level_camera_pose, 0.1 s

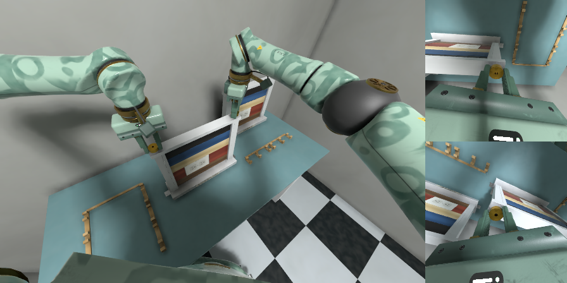R 85 321 444, 0 100 0, -35 0 -93, 27. L -177 322 273, 0 100 0, -92 0 -40, 27. Base. Camera 624, 0 74 68, 100 0 0
R521580361500600500465500407027 L456580318500600500408500460027 B500500500

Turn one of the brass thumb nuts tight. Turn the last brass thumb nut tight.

R521580361500600500463500407020 L456580318500600501408500462021
